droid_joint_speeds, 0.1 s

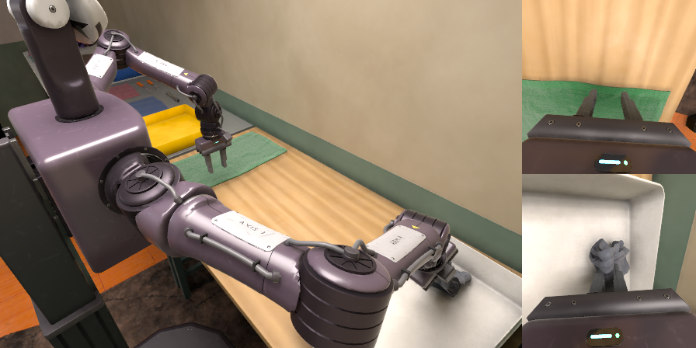R joints 103 81 -126 91 -33 -9 15, 561 -508 53, 57 -8 -82, 81 -11 58, 13. L joints 117 44 -129 113 -65 10 60, 439 212 88, 0 0 -100, -100 8 0, 44. Torso joints 694. Base. Camera -54 -640 708, 52 64 -57, 75 -66 -6

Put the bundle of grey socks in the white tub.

[-0.12, 0.21, -0.06, 0.21, 0.30, -0.13, -0.11, 0.94, -0.01, 0.00, 0.00, 0.00, 0.01, -0.01, 0.00, 0.60, 0.005, 0.000, 0.000, 0.00]
